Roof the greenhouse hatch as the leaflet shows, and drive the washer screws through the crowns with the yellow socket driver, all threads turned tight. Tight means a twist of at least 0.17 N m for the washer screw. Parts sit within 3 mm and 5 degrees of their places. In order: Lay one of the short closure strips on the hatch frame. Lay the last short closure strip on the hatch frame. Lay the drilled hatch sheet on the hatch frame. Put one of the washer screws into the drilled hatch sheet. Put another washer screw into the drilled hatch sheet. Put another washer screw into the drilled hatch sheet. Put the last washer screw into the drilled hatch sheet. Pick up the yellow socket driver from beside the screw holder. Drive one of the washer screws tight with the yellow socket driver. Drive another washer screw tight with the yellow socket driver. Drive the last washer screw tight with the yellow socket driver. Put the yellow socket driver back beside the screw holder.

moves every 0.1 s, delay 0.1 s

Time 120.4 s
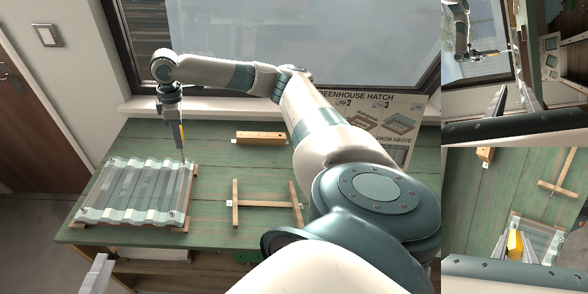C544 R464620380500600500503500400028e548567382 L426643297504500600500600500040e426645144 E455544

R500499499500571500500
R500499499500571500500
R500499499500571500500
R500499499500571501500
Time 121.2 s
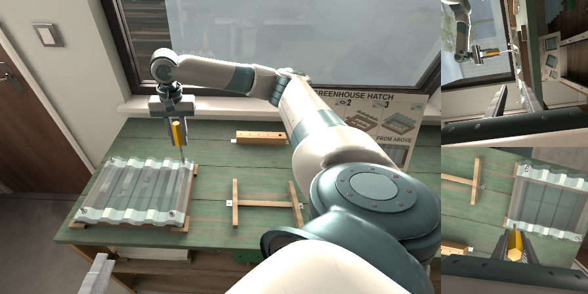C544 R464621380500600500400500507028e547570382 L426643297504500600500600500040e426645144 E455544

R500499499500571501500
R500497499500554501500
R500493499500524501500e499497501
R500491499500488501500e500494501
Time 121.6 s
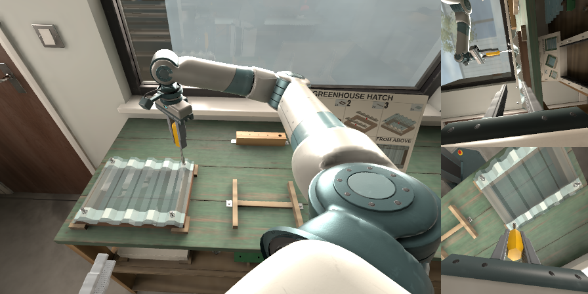C544 R464621380500600500432500573028e547571381 L426644297504500600500600500040e426645144 E455544

R500491499500458501500e499491502
R500495499501440500500
R500498499501432500500
R500499499500430500500
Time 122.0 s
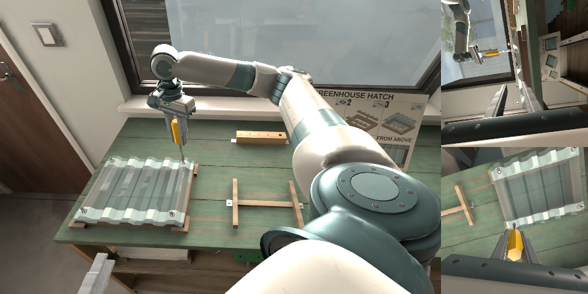C544 R464618380500600500410500544028e548568382 L426643297504500600500600500040e426645144 E455544

R500499499500429500500
R500499499500429499500
R500498498501429500500e499496500
R500499498501429500500
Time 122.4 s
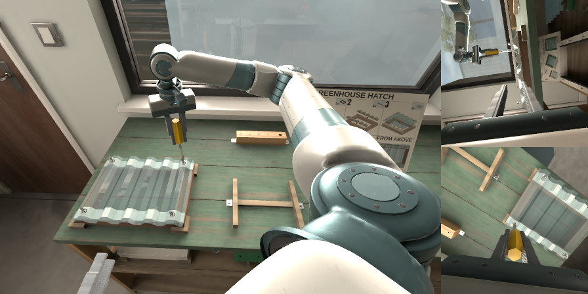C544 R464618380500600500412500453028e547568382 L426642297504500600500600500040e427645144 E455544

R500498498501429500500
R501499498500429500500
R500498499500429500500
R501499499500429500500e500494501
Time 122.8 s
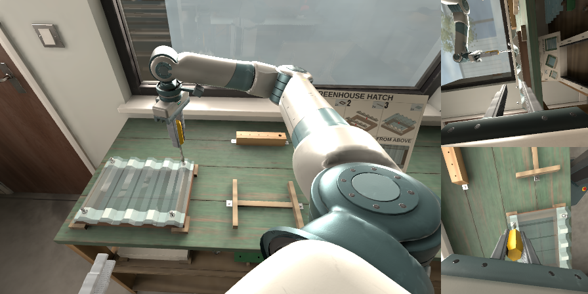C544 R464619380500600500476500403028e548567382 L426643297504500600500600500040e426645144 E455544

R501499499501429500500
R501499498501429500500
R500498498501430500500
R500498498500430500500
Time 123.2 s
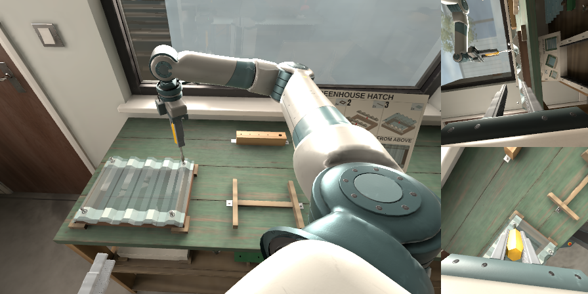C544 R464618380500600500556500417028e548565382 L426643297504500600500600500040e426645144 E455544

R500498499500429500500
R501499499500429500500
R501499499501429500500e500497500
R501501499501442500500
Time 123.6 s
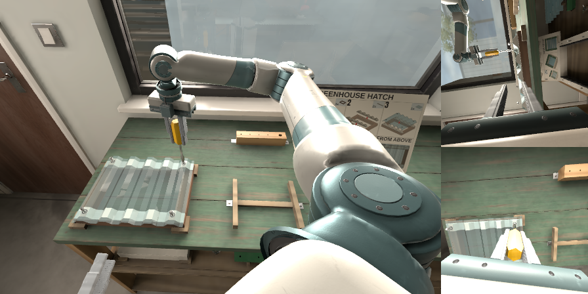C544 R464618380500600500599500486028e548565382 L426643297504500600500600500040e426645144 E455544

R500504499500464500500
R500507499500484500500
hold
hold
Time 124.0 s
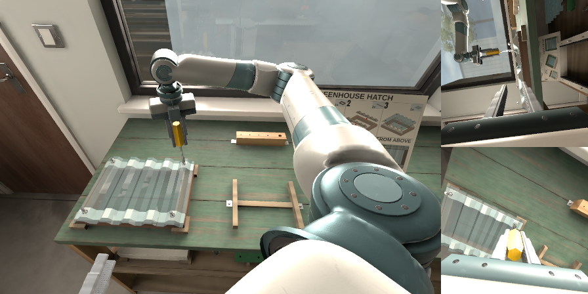C544 R464621380500600500596500527028e548566382 L426644297504500600500600500040e426645144 E455544

hold
R500499499500523501500
R500499499500547501500
R500499499500565501500
R499499499500570500500e498502500
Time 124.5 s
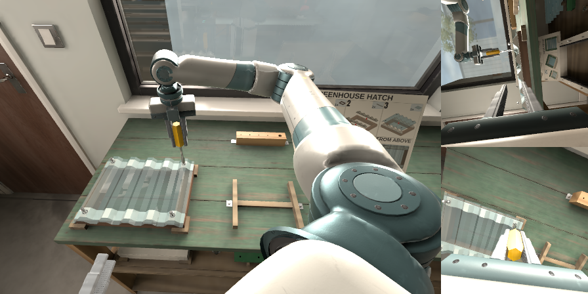C544 R464621380500600500600500506028e548566382 L426644297504500600500600500040e426645144 E455544

R499499499500570500500
R499499499500571500500
R500499499500571500500
R500499499500571501500e500502500
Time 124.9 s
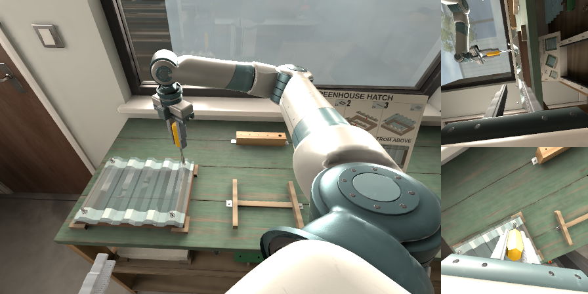C544 R464621380500600500572500431028e548567382 L426644297504500600500600500040e426645144 E455544

R500499499500571501500
R500499499500571501500
R500499499500571500500
R500499499500571500500
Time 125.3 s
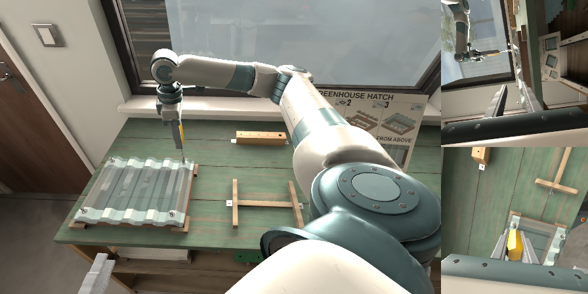C544 R464621380500600500497500400028e548568382 L426643297504500600500600500040e426645144 E455544

R500499499500571500500
R500499499500571501500e500501500
R500499499500571501500
R500499499500571501500
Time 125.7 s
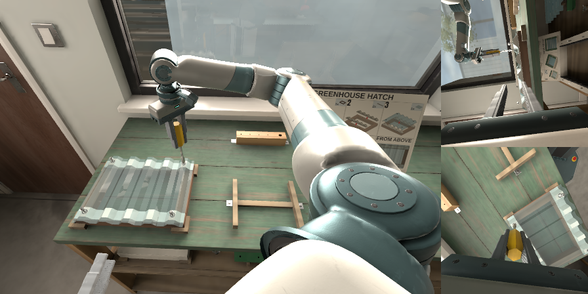C544 R464621380501600500424501435028e547569382 L426643297504500600500600500040e426645144 E455544

R500499499500571501500
R500499499500571501500
R500499499500571501500
R500499499500566501500
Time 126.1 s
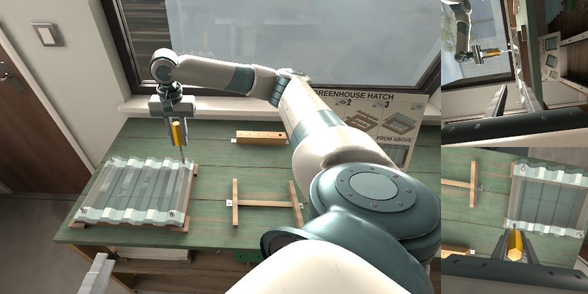C544 R464620380500600500401500514028e547570382 L426643297504500600500600500040e426645144 E455544

R500495499500539501500
R500491499500507501500
R500491499500471501500e500492501
R500493499501448500500e500492501
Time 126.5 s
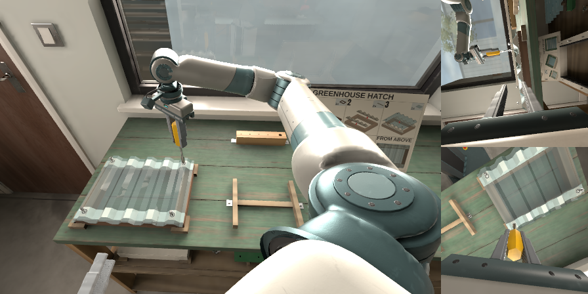C544 R464620380500600500422500562028e547571381 L426643297504500600500600500040e426645144 E455544

R500498499501435500500e499493501
R500499499501430500500
R500499499500429500500
R500498499500429500500
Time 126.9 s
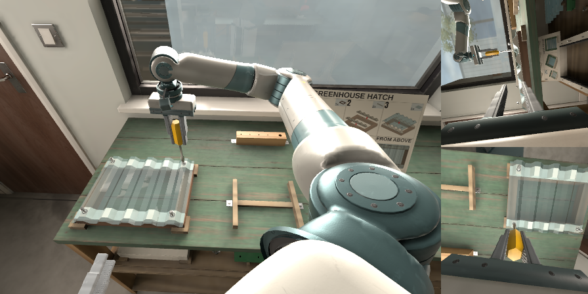C544 R464619380500600500401500510028e548569382 L426643297504500600500600500040e426645144 E455544

R500498498500430499500
R500499498501430499500
R500499498501429500500
R500499499501429500500e500494501
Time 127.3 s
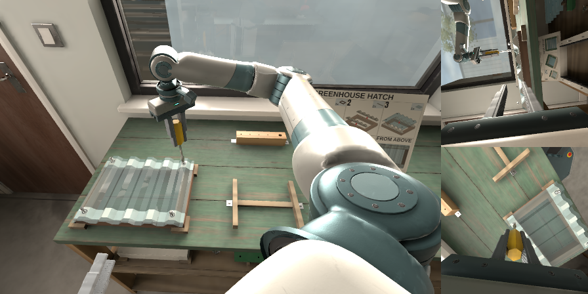C544 R464619380500600500433500426028e547568382 L426643297504500600500600500040e426645144 E455544

R501498499500429500500
R501498499500429500500
R501498498500429500500
R500499498500429500500
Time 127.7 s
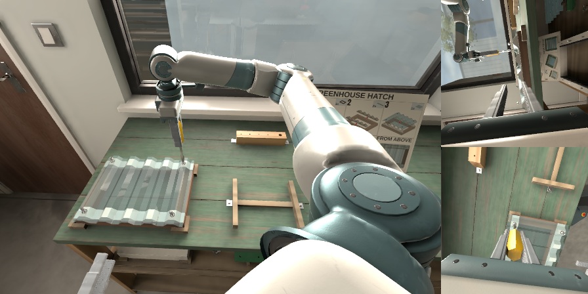C544 R464618380500600500511500401028e548566382 L426643297504500600500600500040e426645144 E455544

R500499498501429500500
R500499498501429500500
R501498499501429500500e501496500
R501498499500429500500
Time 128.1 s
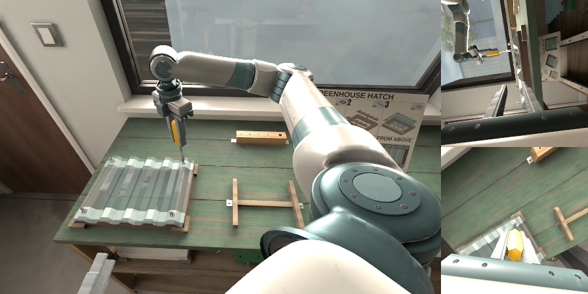C544 R464619380500600500581500442028e548566382 L426643297504500600500600500040e427645144 E455544

R501498499500429500500
R501500499500433500500
R501503499500453500500
R500506499500475500500
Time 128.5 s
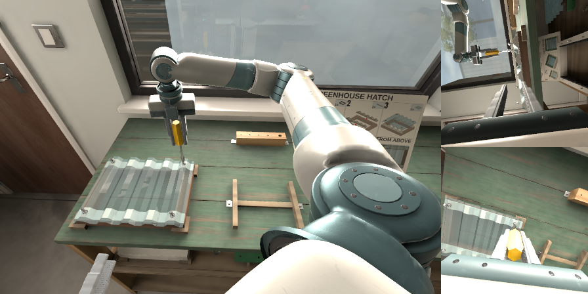C544 R464619380500600500598500520028e548566382 L426644297504500600500600500040e426645144 E455544

R500506498
hold
hold
hold
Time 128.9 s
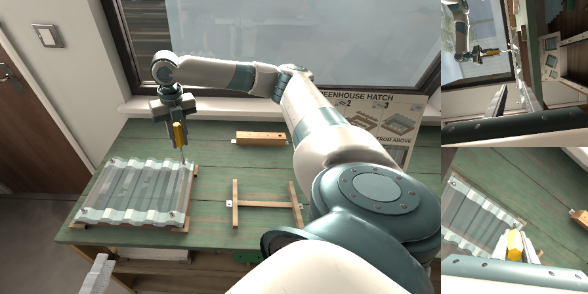C544 R464621380500600500591500541028e548567382 L426644297504500600500600500040e426645144 E455544

hold
R500499499500523500500e500498501
R500499499500546500500
R500499499500564501500
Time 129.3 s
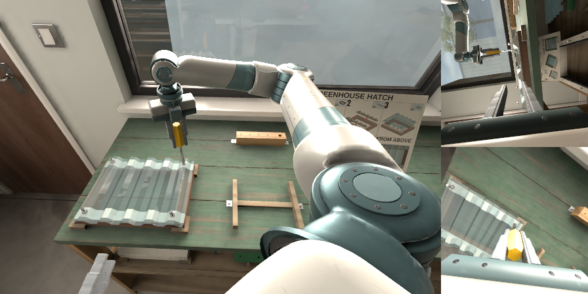C544 R464621380500600500596500530028e548566382 L426643297504500600500600500040e426644144 E455544

R500499499500569501500
R500499499500571501500
R499499499500571500500
R499499499500571500500
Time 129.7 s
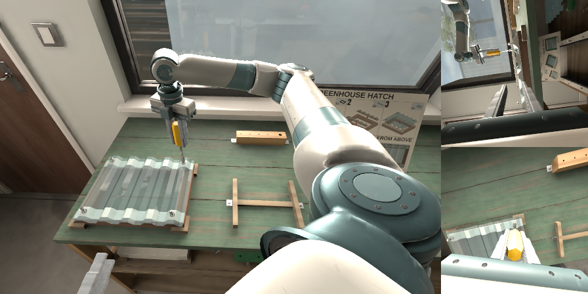C544 R464620380500600500587500451028e548566382 L426642297504500600500600500040e427645144 E455544

R499499499500571500500e498501500
R500499499500571501500
R500499499500571501500
R500499499500571501500
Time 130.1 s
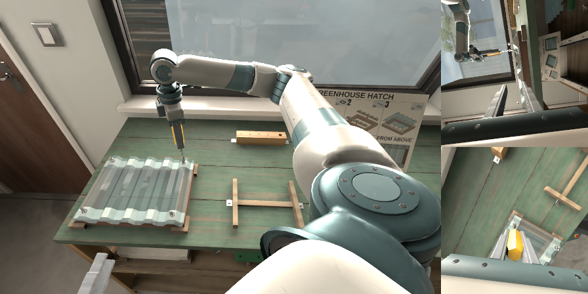C544 R464621380500600500522500402028e548567382 L426643297504500600500600500040e426645144 E455544

R500499499500571501500
R500499500500571501500
R500499500500571501500e499504499
R500499500500571501500
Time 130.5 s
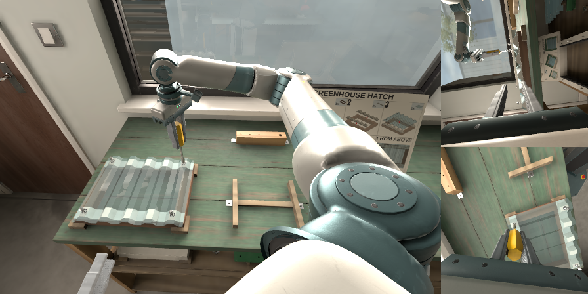C544 R464621380500600500442500418028e548569382 L426643297504500600500600500040e426645144 E455544

R500499499500571501500
R500499499500571501500e499502500
R500499499500571501500
R500499499500571501500
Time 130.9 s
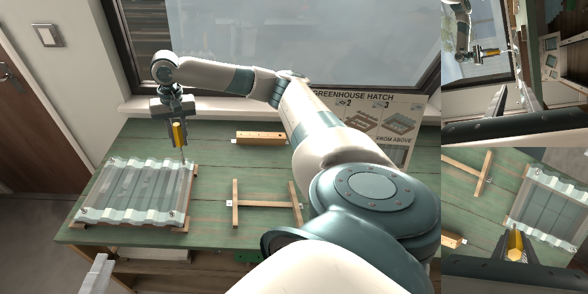C544 R464621380500600500401500488028e547571381 L426643297504500600500600500040e426645144 E455544

R500499499500566501500
R500495499500539500500
R500491499500507500500
R500491499500471501500
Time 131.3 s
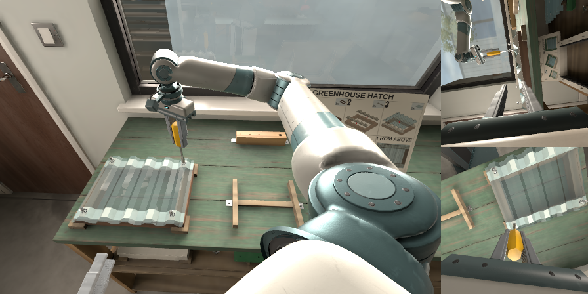C544 R464620380500600500414500551028e547571381 L426642297504500600500600500040e426645144 E455544

R500494499501448501500
R500498499501435500500e500493501
R500498499501431499500
R500498499500430499500
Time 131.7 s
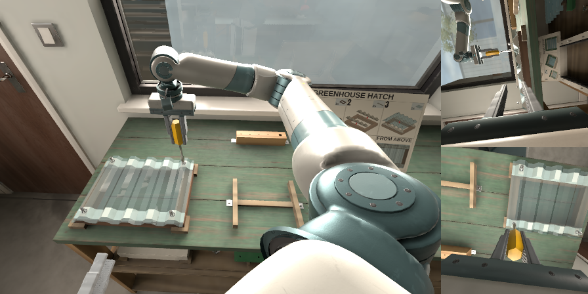C544 R464619380500600500400500495028e547570382 L426643297504500600500600500040e426645144 E455544

R500498498500429500500
R500499498500429500500
R500499498500429500500
R500499499500429500500
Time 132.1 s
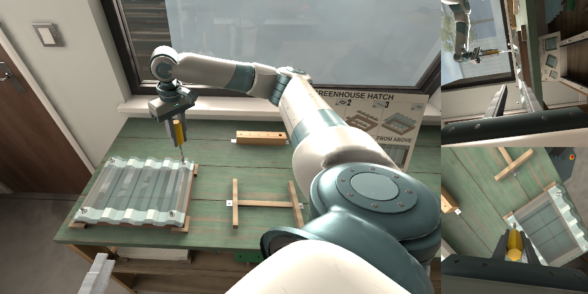C544 R464619380500600500429500430028e548569382 L426643297504500600500600500040e426645144 E455544

R500499499500429500500
R501499499501429500500e501494501
R501498498501429500500
R501498498501429500500
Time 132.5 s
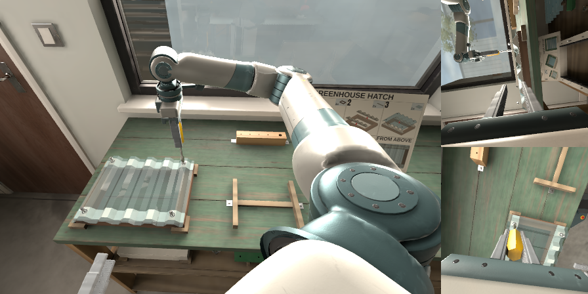C544 R464619380500600500515500401028e547568382 L426643297504500600500600500040e426645144 E455544

R500498498500429500500
R500499498500429500500
R500499499500430500500
R501498499501430500500
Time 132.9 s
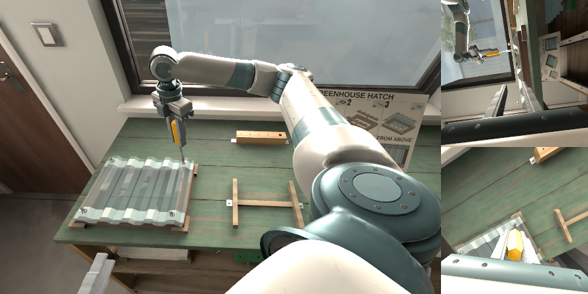C544 R464619380500600500584500445028e548566382 L426643297504500600500600500040e427645144 E455544

R501498499501429500500e501496500
R501498499500429500500
R501499499500433500500
R501504499500452500500
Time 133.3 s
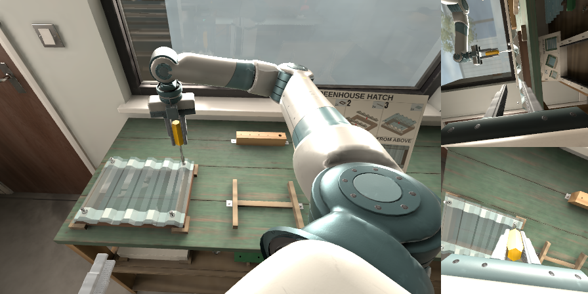C544 R464620380500600500597500525028e548566382 L426643297504500600500600500040e426645144 E455544

R501507499
R500506499
hold
hold
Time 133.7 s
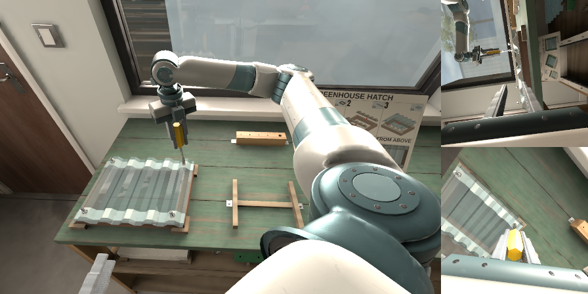C544 R464622380500600500584500554028e548567382 L426643297504500600500600500040e426645144 E455544

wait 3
R500500499
hold
hold
R500500499500523501500
R500500499500546501500e500501500
R500500499500564501500
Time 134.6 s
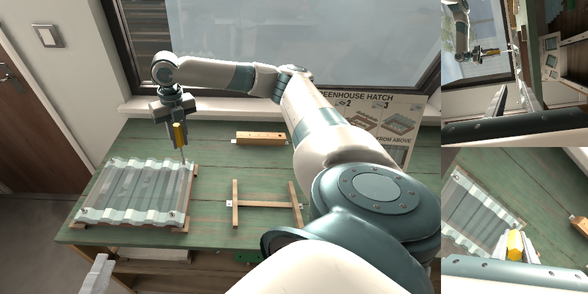C544 R464622380500600500590500543028e548567382 L426643297504500600500600500040e426645144 E455544

R500500499500569500500
R499500499500571500500
R499500499500571500500
R500500499500572501500e499501500
